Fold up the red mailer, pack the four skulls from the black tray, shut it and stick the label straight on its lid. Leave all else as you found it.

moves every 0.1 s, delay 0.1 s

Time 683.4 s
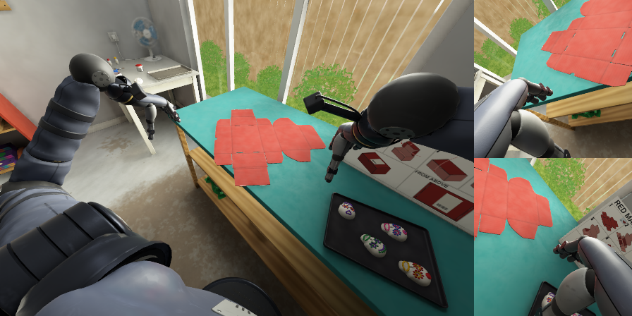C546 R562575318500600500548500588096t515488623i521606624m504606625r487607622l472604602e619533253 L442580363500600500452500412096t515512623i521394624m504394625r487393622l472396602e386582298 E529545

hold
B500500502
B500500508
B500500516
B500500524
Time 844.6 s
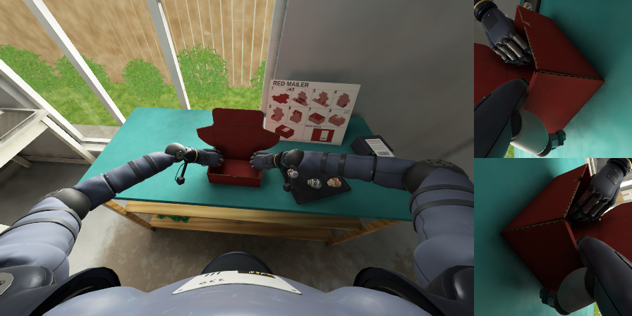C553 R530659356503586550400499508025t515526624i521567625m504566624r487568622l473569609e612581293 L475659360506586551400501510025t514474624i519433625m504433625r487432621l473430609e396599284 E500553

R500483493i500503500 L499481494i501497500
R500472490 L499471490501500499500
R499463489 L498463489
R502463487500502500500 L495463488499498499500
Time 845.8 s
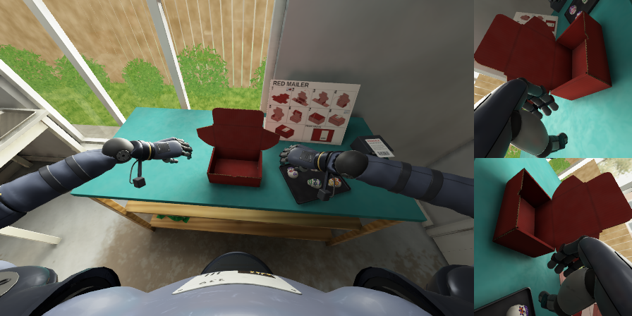C553 R558629336504593537417483553038t515520624i521573626m504573625r487574622l473576609e636568262 L444630345503593537409519462037t515479625i521427625m504427626r487426622l473424609e371579261 E500553

R547490491495522509500 L452491498493478492500
R526495494497512505500 L473495499497488496500
L493499500499497499500
hold
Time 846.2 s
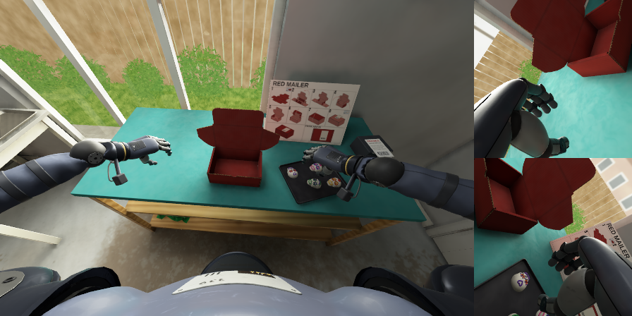C553 R573626332503595531435478573046t514516624i521578626m504578625r487578622l473581609e641560246 L428627344504595531424523439047t515484625i521422625m504423626r487422622l473420609e366568251 E500553

R500501502
L500500500
Ri500501500
Rt500495501i499506501m500494497r500498499
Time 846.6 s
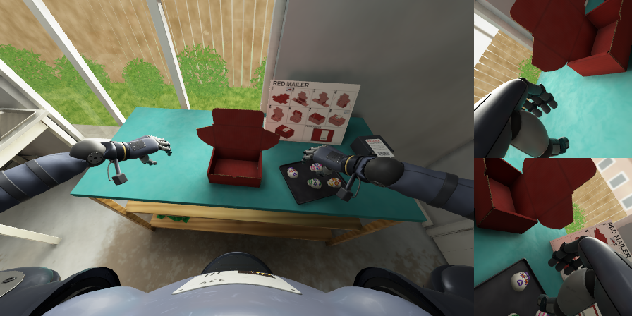C553 R573626332503595530435479573046t514516624i521578626m504578625r487578622l473581609e641560246 L428627344503595531424522439047t515484625i521422625m504422626r487422621l473420609e366568250 E500553

Rt500486502i497515501m500478485r501483492l501490499
Rt500477500i495521499m501468465r502467474l505468488
Rt501477498i496521497m502474457r503465457l506458466
Ri497514497m502488466r503480455l504471457
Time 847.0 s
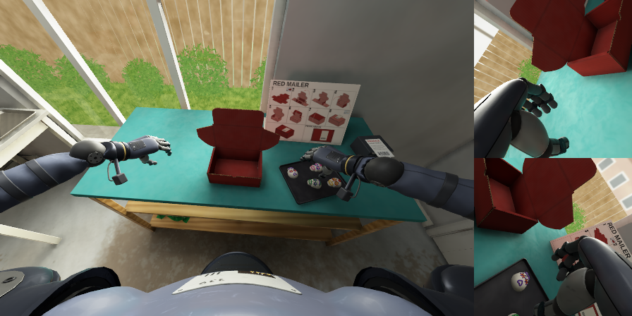C553 R573626332503595530435479573058t514499625i517595626m505550601r488553605l476559604e641560245 L428627344503595531424522439047t515484625i521422625m504422626r487422621l473420609e366568250 E500553

Rm501497485r502494470l501489465
Rm500499494r500500487l500501483
Rm500500497r500500496l501500493
Rl501500497
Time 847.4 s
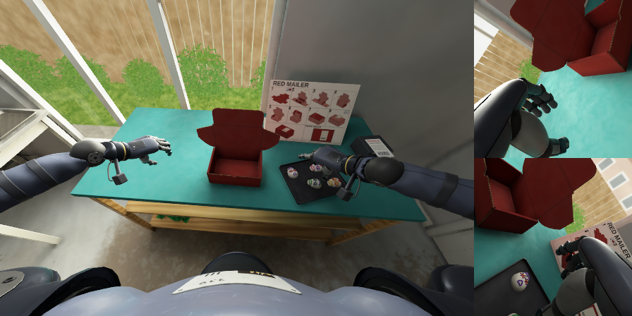C553 R573626332503595530435479573071t515488623i515606624m506543576r490540567l478539562e641560246 L428627344503595531424522439047t515484625i521422625m504422626r487422621l473420609e366568250 E500553

hold
hold
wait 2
R502501503500500498500
R507502508500500495500
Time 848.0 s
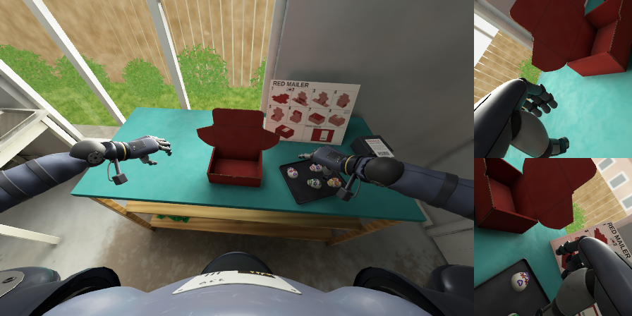C553 R573626332503595530435479573071t515488623i515606624m506544574r490540566l479539560e641560246 L428627344503595531424522439047t515484625i521422625m504422626r487422621l473420609e366568250 E500553

R511503515501500493500
R515505521501499490500
R519506525500499487500
R522505528499498485500
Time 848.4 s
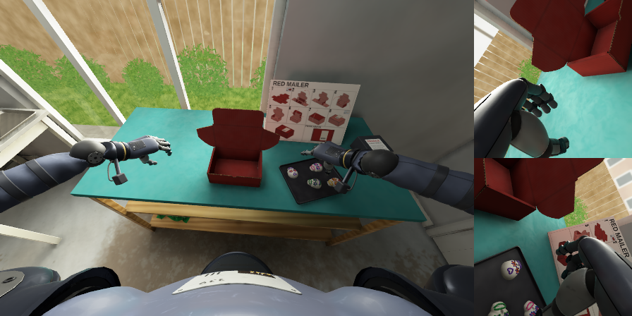C553 R579628340515594531432487572071t515488623i515606624m506544574r490540566l479539560e640562250 L428627344503595531424522439047t515484625i521422625m504422626r487422621l473420609e366568250 E500553

R524505531498497483500e494512521
R525505531497496482500e491516524
R524505530494495482500e489516526
R521504529492493483500e487515528
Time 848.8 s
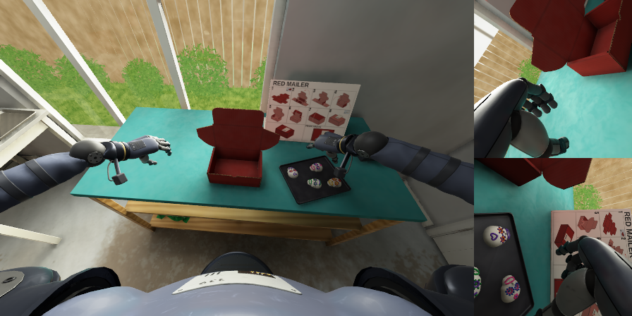C553 R591630353538588528428509569071t515488623i515606624m506544574r490540566l479539560e637567259 L428627344503595531424522439047t515484625i521422625m504422626r487422621l473420609e366568250 E500553

R517504526489491485500e485515529
R513504522487489487500e482516530
R506505517485486490500e480516529
R500506512483483494500e478516529
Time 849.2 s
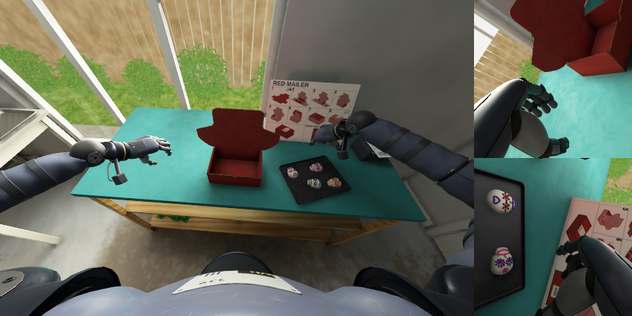C553 R599632364552583520423536553071t515488623i515606624m506544574r490540566l479539560e630574272 L428627344503595531424522439047t515484625i521422625m504422626r487422621l473420609e366568250 E500553

R494505509483481498500e477514528
R487505506483479502500e475514526
R482505502483477506500e474513525
R478505498485476509500e474513522
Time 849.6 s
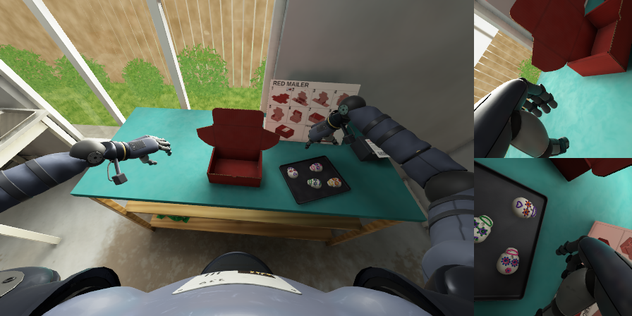C553 R595635367548587513412546516071t515488623i515606624m506544574r490540566l479539560e620581285 L428627344503595531424522439047t515484625i521422625m504422626r487422621l473420609e366568250 E500553

R475504497487476512500e475510520
R474504495488477514500e475508518
R474501495491478515500e477507516
R475501494493480515500e479506513
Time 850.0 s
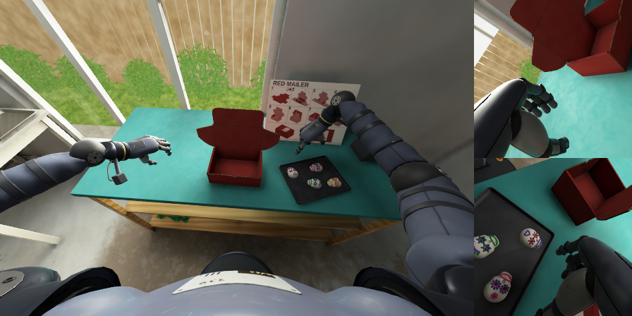C553 R583637365525596508407527475071t515488623i515606624m506544574r490540566l479539560e609585294 L428627344503595531424522439047t515484625i521422625m504422626r487422621l473420609e366568250 E500553

R478500494494483514500e481505511
R481499494495487512500e485504508
R485499495497490510500e489503506
R490499497498493507500
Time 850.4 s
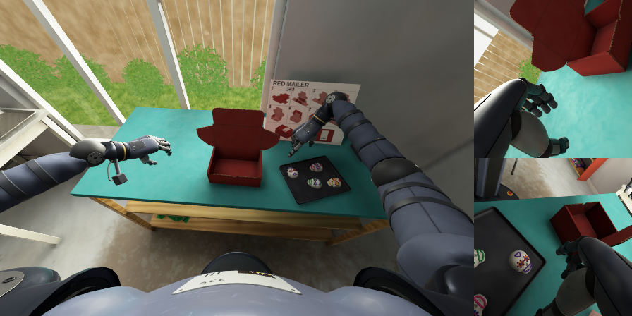C553 R572637362504600504413505452071t515488623i515606624m506544574r490540566l479539560e601588299 L428627344503595531424522439047t515484625i521422625m504422626r487422621l473420609e366568250 E500553

R495500499499497504500
hold
R500500499500500500500
hold
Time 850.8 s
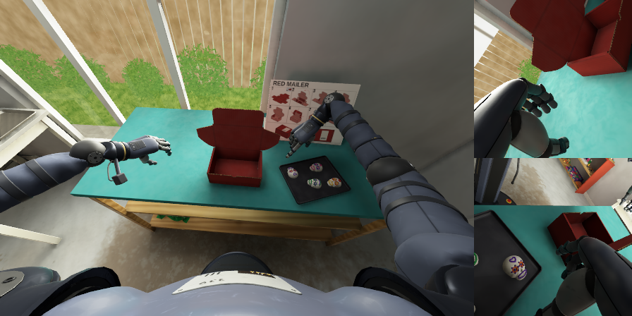C553 R570637362498600503415500447071t515488623i515606624m506544574r490540566l479539560e598588300 L428627344503595531424522439047t515484625i521422625m504422626r487422621l473420609e366568250 E500553

hold
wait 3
R501499499
hold
hold
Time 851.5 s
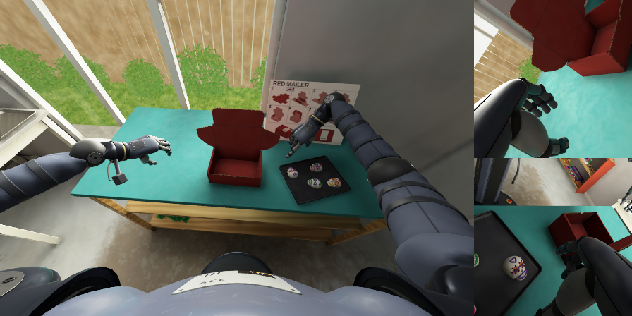C553 R570637361498600503415500447071t515488623i515606624m506544574r490540566l479539560e599588299 L428627344503595531424522439047t515484625i521422625m504422626r487422621l473420609e366568250 E500553

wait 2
Rt500508501i500492502
Rt500515501i500483500
Rt500515498i500483497
Rt500513493i500487492
Rt500512486i500489484
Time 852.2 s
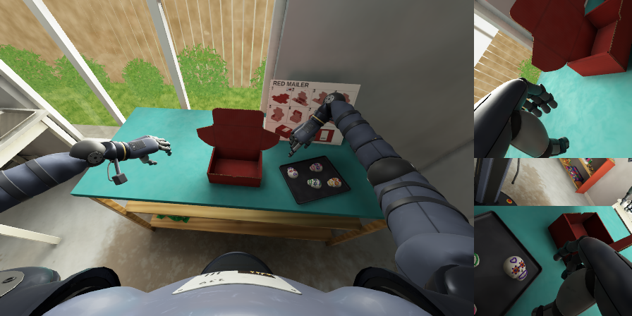C553 R570637361498600503415500447050t515501624i515590624m506544574r490540566l479539560e599588299 L428627344503595531424522439047t515484625i521422625m504422626r487422621l473420609e366568250 E500553

Rt501512492i500494497l500500499
Rt500514498i501487497m500500498r500500498l500500498
Rt500501495i501499495m500499500r499500500l500500499
Rt500504496i501495497m500500499r500500499
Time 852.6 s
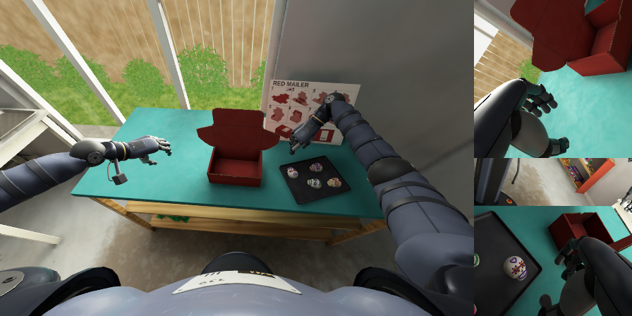C553 R570637361498600503415500447030t516516614i515579616m506544574r490540566l479539559e599588299 L428627344503595531424522439047t515484625i521422625m504422626r487422621l473420609e366568250 E500553

Rt501513493i502489496m500500498r500501498l500501498
Rt500498498i499503499m500500501r500500501l500500501
Rt500504500i500495496m500500499r500500499l500500499
Rt500490499i499510498m500500502r500500502l500500502
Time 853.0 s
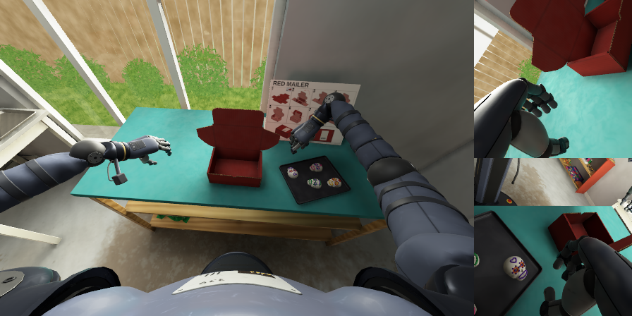C553 R570637361498600503415500447015t516525609i517569610m506544572r490541564l479539558e599588299 L428627344503595531424522439047t515484625i521422625m504422626r487422621l473420609e366568250 E500553

Rr500500501
hold
hold
hold
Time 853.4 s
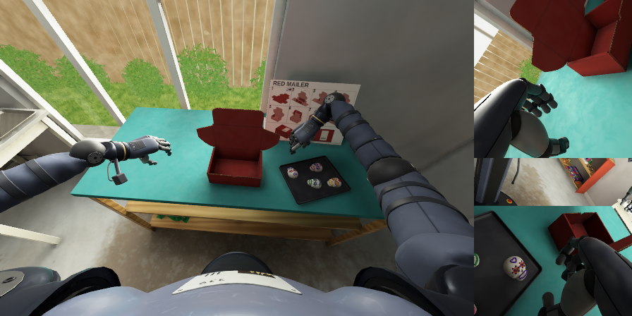C553 R570637361498600503415500447029t516516608i516578608m506544574r490540566l478539560e599588299 L428627344503595531424522439047t515484625i521422625m504422626r487422621l473420609e366568250 E500553

hold
R499519487500511500500
R498537474500521500500
R500541471500522500500
R500537477500518501500
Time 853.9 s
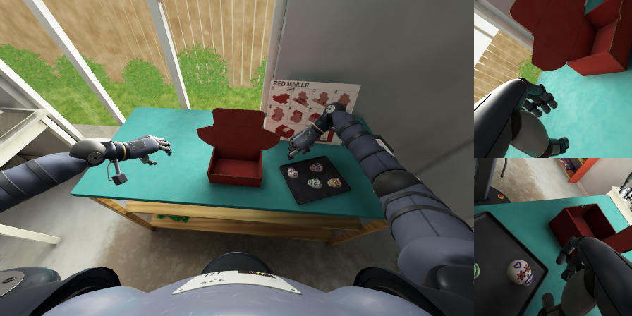C553 R570645356499600503408500462030t516516608i516579608m506544574r490540566l478539560e605595291 L428627344503595531424522439047t515484625i521422625m504422626r487422621l473420609e367568250 E500553

R499534486500511501500
R499530495
R499525500
R500519500t500502499i500496499
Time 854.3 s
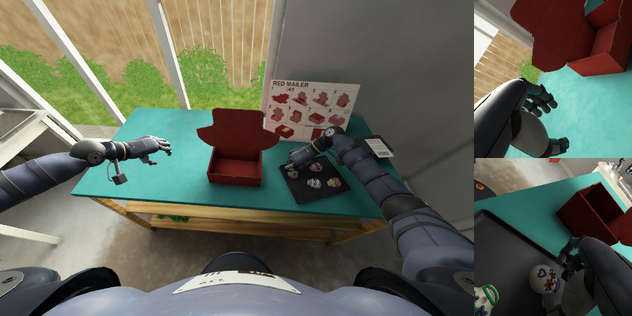C553 R570660349499600503402500479030t516516608i516579608m506544574r490540566l478539560e608603281 L428627344503595531424522439047t515484625i521422625m504422626r487422621l473420609e366568250 E500553

R500511499t501511499i501488500
R500506499t500504499i500496499
Rt500503500i500498500
Rt500501499i500498499m500500499r500500499l501500499
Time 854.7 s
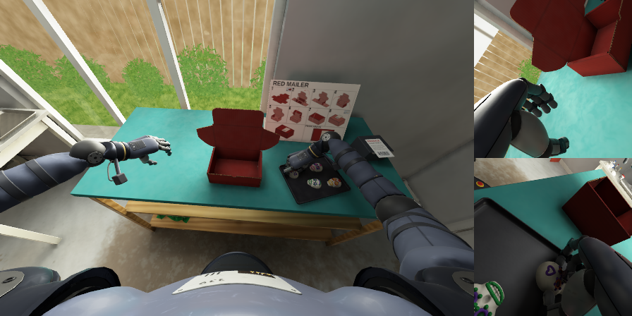C553 R569665350499600503402499478024t516519607i516573608m506544574r490540566l478539560e606604282 L428627344503595531424522439047t515484625i521422625m504422626r487422621l473420609e366568251 E500553

Rt500503499i500496499m500500497r500500497l501500497
hold
R501501500t500504499m500500497r500500497
R501499500m500500497r500500497l500500498
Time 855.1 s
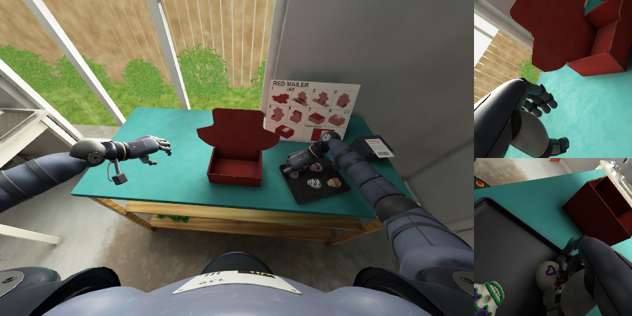C553 R569665350499600503402500478024t516519606i516574607m506544572r490540564l479539557e606605281 L428627344503595531424522439047t515484625i521422625m504422626r487422621l473420609e366568250 E500553

R500495500
R500490500i501496499m500500497r500500497l500500498
R500484500m500500497r500500497l500501498
R500480499
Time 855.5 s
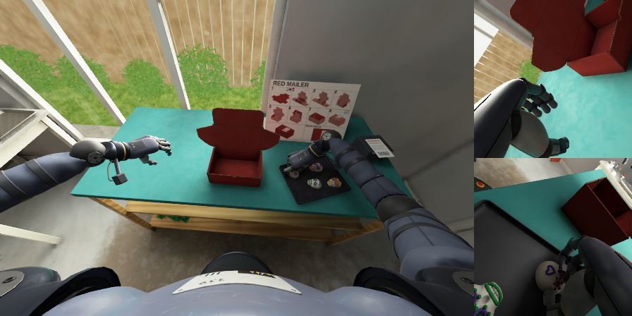C553 R570663349499600503402500478024t516520606i516574607m506544569r490540561l479539555e607604281 L428627344503595531424522439047t515484625i521422625m504422626r487422621l473420609e366568250 E500553

R500487499m500500497r500501498l500501498
R500496500
hold
Rm500501499r499501499l500501499
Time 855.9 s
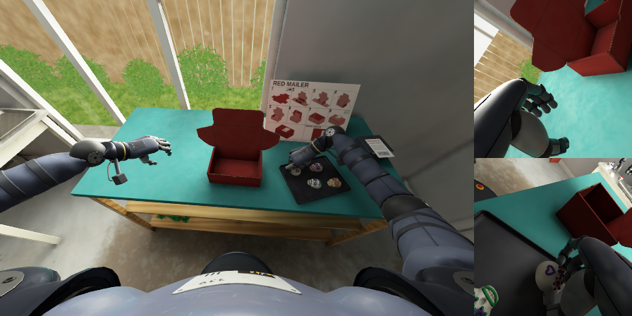C553 R570658349499600503402500478024t516520607i517574607m506544565r490541558l478541553e608603281 L428627344503595531424522439047t515484625i521422625m504422626r487422621l473420609e366568250 E500553

R500497500
R500481500
R500464500
R497459500
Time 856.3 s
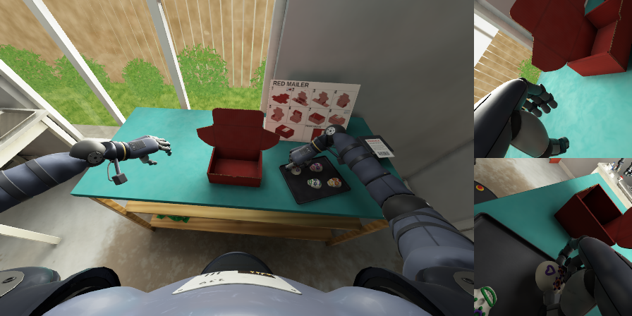C553 R569654349499600503402500478024t516520607i517574607m506545564r490542557l478542552e609602281 L428627344503595531424522439047t515484625i521422625m504422626r487422621l473420609e366568250 E500553

R491462499
R478472498500501500500
R465481498e495498508
R452490497500501500500
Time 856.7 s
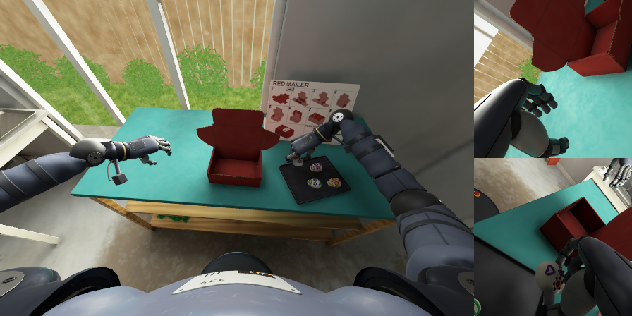C553 R565638349499600504402500479024t516520607i517574607m506545564r490542557l478542552e611598282 L428627344503595531424522439047t515484625i521422625m504422626r487422621l473420609e366568250 E500553

R443497496
R439500496500501500500
R438499496500502500500
R438500495
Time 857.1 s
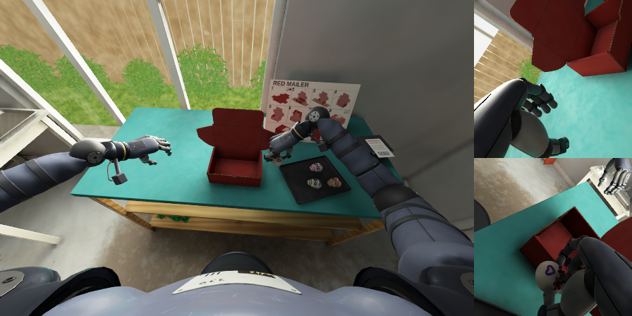C553 R541636348500600504402501480024t516520607i517574607m506545564r490542557l478542552e603601288 L428627344503595531424522439047t515484625i521422625m504422626r487422621l473420609e366568250 E500553

R439500495500501501500
R439499496500502501500
R442501496
R454509496
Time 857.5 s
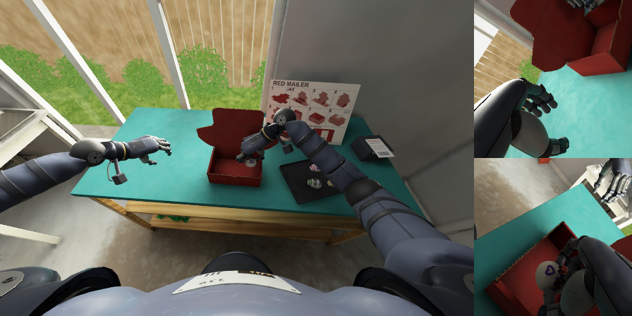C553 R513636346499600503401500483024t516520607i517574607m506545564r490542557l478542552e587604295 L428627344503595531424522439047t515484625i521422625m504422626r487422621l473420609e366568250 E500553

R469517497501501500500
R485525499
R496532500
R501535500
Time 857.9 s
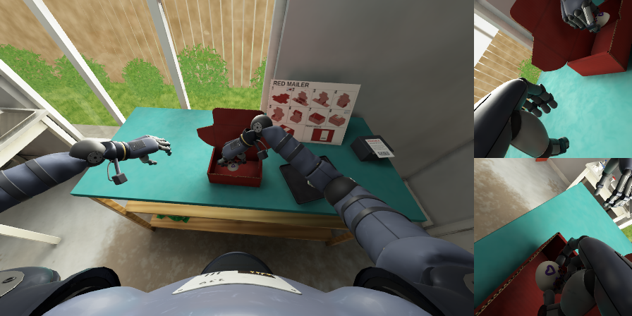C553 R498643345500600503401501484024t516520607i517574607m506545564r490542557l478542552e577607296 L428627344503595531424522439047t515484625i521422625m504422626r487422621l473420609e366568250 E500553

R501535499
R500532499
R500528500
R500522500
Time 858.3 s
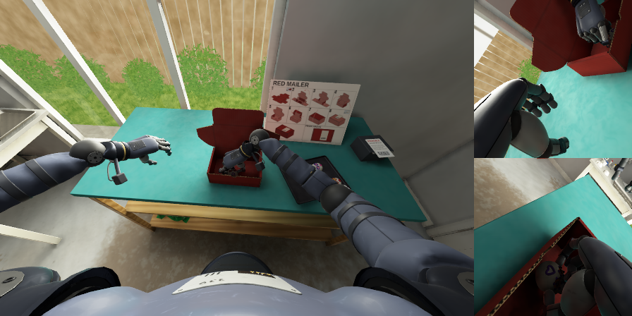C553 R498658344500600503401500484024t516520607i517574607m506545564r490542557l478542552e575612293 L428627344503595531424522439047t515484625i521422625m504422626r487422621l473420609e366568250 E500553

R501515500
R501507500
hold
hold
